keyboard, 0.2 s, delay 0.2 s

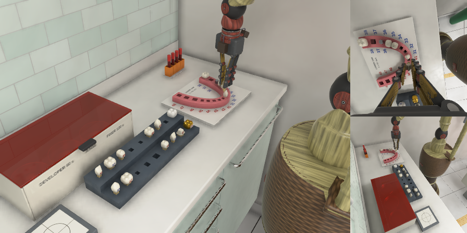R 192 592 1071, -1 100 0, 68 1 -73, 15. Camera 710, 0 58 82, 100 0 0

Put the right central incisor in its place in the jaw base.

> f9 x15
